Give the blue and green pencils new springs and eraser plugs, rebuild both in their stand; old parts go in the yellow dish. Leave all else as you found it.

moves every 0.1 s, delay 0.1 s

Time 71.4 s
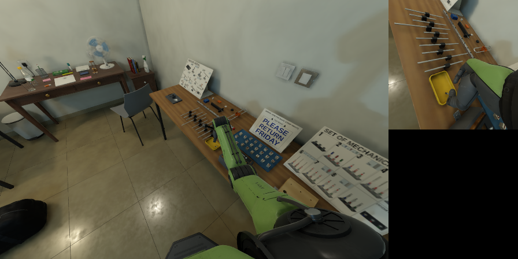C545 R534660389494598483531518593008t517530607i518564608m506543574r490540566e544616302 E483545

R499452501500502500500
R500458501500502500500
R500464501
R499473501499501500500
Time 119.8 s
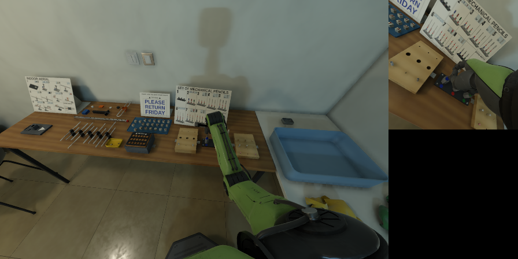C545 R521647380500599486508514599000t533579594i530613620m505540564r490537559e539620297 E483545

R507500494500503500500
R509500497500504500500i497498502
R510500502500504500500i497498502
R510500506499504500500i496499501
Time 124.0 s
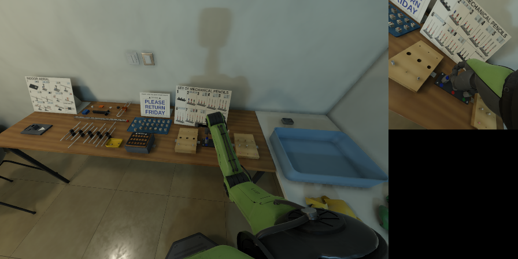C545 R521647379500599486508514599000t533579594i530610621m505540564r490537559e540621296 E483545

R508500498500504500500i498499500
R508500502500504500500i498500500
R507500506500503500500i498501499
R504499508i499502499
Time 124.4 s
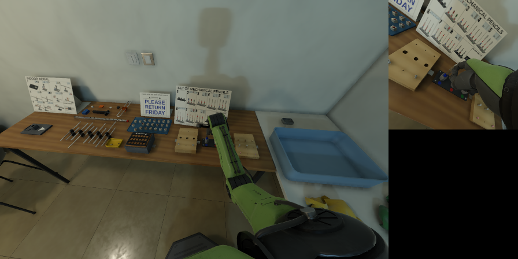C545 R524647378499599486513514598000t533579594i529607622m505540564r490537559e542621295 E483545

R502499509500501500500i500504499
R499500509500500500500
R496500508500498500500
R494500505500497500500
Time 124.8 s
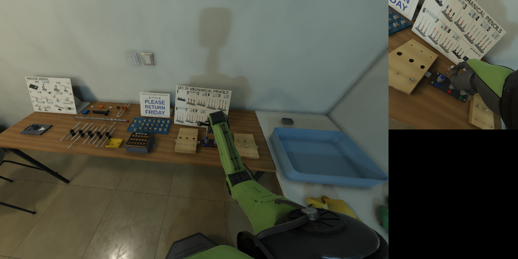C545 R525647382499599486514514598000t533579594i528610622m505540564r490537559e542619298 E483545

R493500503500497500500
R493500500500497500500
R493499496500497500500i501501499
R495500493
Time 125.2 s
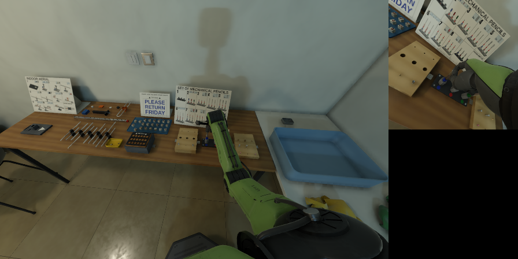C545 R522647383500599486510514599000t533579594i528610622m505540564r490537559e540618299 E483545

R497500491500499500500i501500500
R499500491i500499500
R502500491
R505500493500502500500i499498501
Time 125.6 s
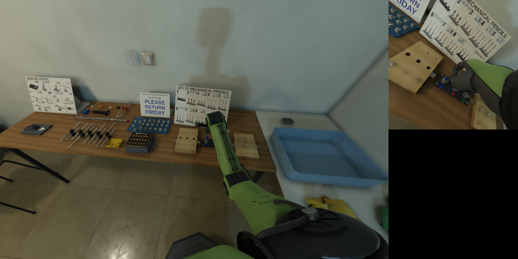C545 R521647380500599486508514599000t533579594i529612621m505540564r490537559e540620297 E483545

R507500495500503500500
R507500499500504500500
R507500503500504500500
R506500506
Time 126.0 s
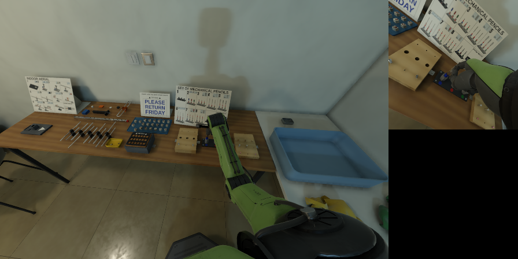C545 R523647378499599486512514598000t533579594i529610622m505540564r490537559e542621295 E483545

R504500508500502500500
R501499509500501500500i500502499
R500500509
R502498508500501500500
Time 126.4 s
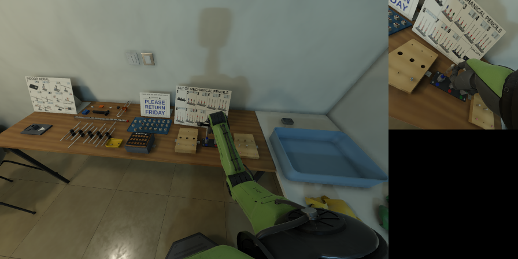C545 R525647381499599486515514598000t533579594i528609622m505540564r490537559e542620297 E483545

R505496506500502500500
R505496503
hold
hold
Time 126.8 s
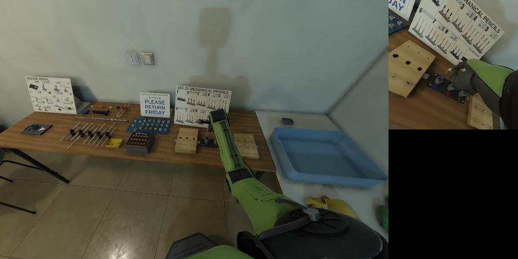C545 R526646384499599486517514598000t533579594i529610621m505540564r490537559e542618299 E483545

R500500500500500500500
hold
R499500499
R497502497500499500500
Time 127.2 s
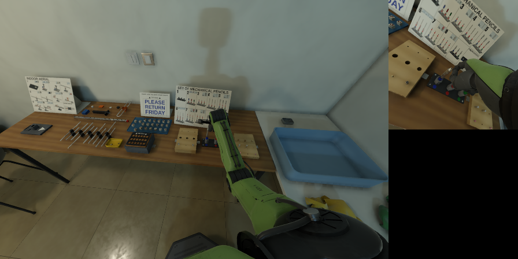C545 R526646384499599486517514598000t533579594i529610621m505540564r490537559e542618299 E483545

R495504496500498500500
R493503499500497500500
R492501502500497500500
R492500502500497500500
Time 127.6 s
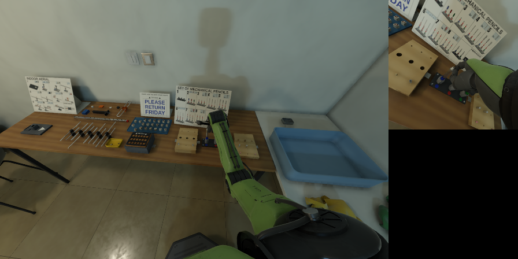C545 R524647383499599486513514598000t533579594i529610621m505540564r490537559e541619299 E483545

R493500500500497500500
R493500497500497500500
R494500495500497500500
R496500493
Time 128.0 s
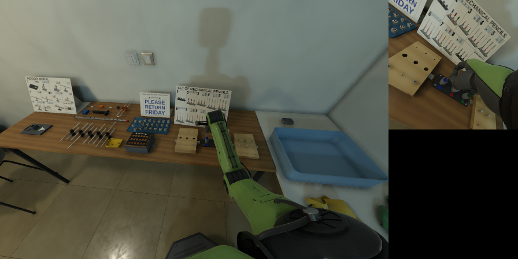C545 R521647383500599486509514599000t533579594i529610621m505540564r490537559e540619299 E483545

R498500491
R501500491
R504500492500501500500
R506499495500503500500
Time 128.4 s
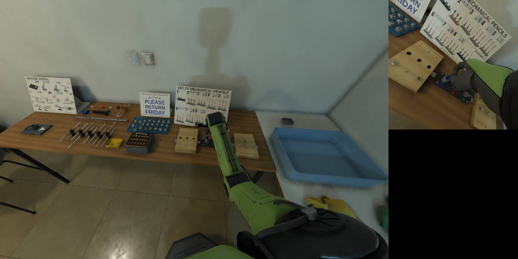C545 R521647379500599486508514599000t533579594i529610621m505540564r490537559e540621296 E483545

R506500497500503500500
R507500500500503500500
R508500503500503500500
R506500506500503500500
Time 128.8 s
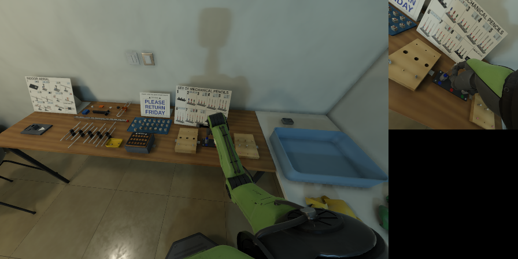C545 R524647378500599486512514598000t533579594i529610621m505540564r490537559e542621295 E483545

R503500508
R501500509
R500500508
R502497507500501500500
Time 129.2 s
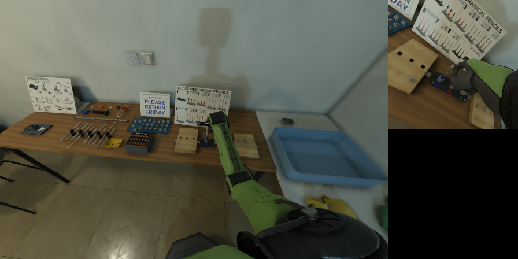C545 R525647382499599486514514598000t533579594i529610621m505540564r490537559e542620297 E483545

R505496506500502500500
R505497503500502500500
R502499501
R500499500
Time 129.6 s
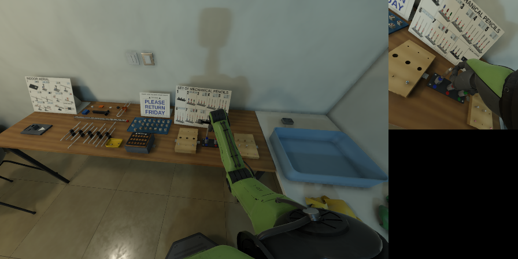C545 R526646384499599486517514598000t533579594i529610621m505540564r490537559e542618299 E483545

hold
hold
R497502498500499500500
R495504496500498500500
R493503498500497500500
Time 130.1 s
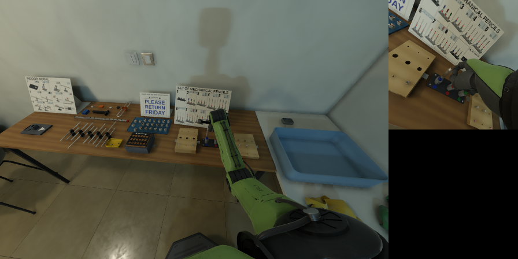C545 R526646384499599486516514598000t533579594i529610621m505540564r490537559e542618299 E483545

R492501501500497500500
R492500502500497500500
R493500501500497500500
R493500498500497500500
